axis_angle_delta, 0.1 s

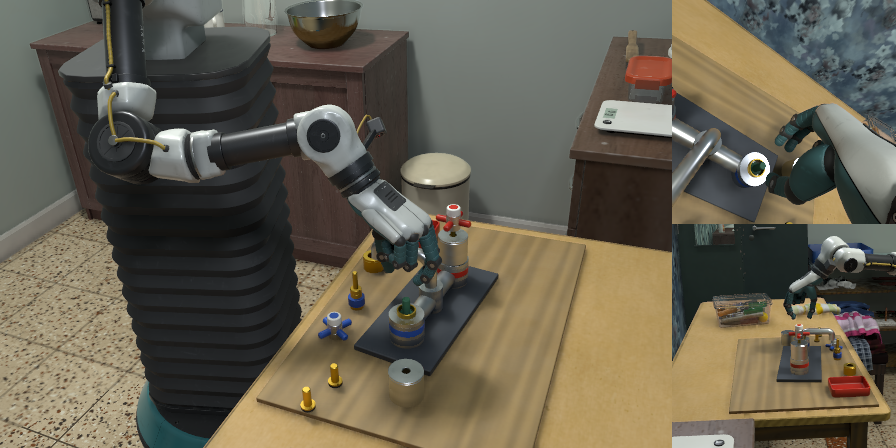R 454 -455 142, 0 0 -100, 92 -40 0, 34, tips 15 22 124, 24 71 126, 6 71 125, -10 40 66, -21 39 60. Base. Camera 512 -1253 682, -16 85 -50, 99 15 -7

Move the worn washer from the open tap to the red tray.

position: -0.1 0.1 -1.7; gripper: 2.5; thumb: 0.0 0.5 0.0; index: 0.0 -0.6 0.0; middle: 0.0 -0.5 0.0; ring: 0.0 0.0 0.0; little: 0.1 0.0 0.0
base: 0.0 0.0 0.0
